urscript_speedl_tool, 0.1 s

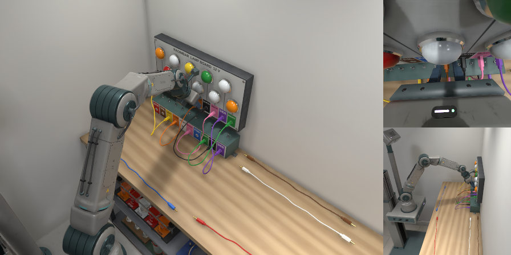R 23 794 1009, 39 82 42, 73 0 -68, 27. Base. Camera 960, 1 68 74, 100 -1 0

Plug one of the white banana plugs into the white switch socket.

speedl(in_tool([-0.028, 0.126, -0.157, 0.23, -0.08, -0.26]), a=5)
rq_move(192)
set_base([-0.001, 0.000, 0.01])
